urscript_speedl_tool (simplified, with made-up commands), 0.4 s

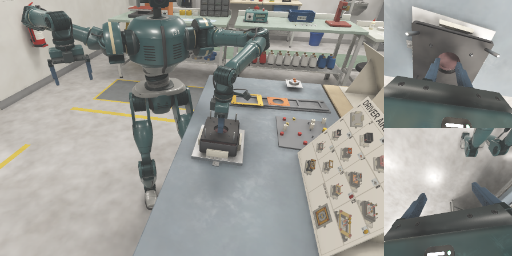R -455 369 888, 0 100 0, 89 0 46, 110. L 116 519 782, 1 100 0, -20 0 -98, 38. Base. Camera 604, 0 56 83, 100 -1 0

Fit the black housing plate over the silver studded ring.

right: speedl(in_tool([0.000, 0.000, 0.000, 0.00, 0.00, 0.00]), a=5)
right: rq_move(0)
left: speedl(in_tool([0.000, 0.000, 0.023, 0.00, 0.00, 0.00]), a=5)
left: rq_move(160)
set_base([0.000, 0.000, 0.000])
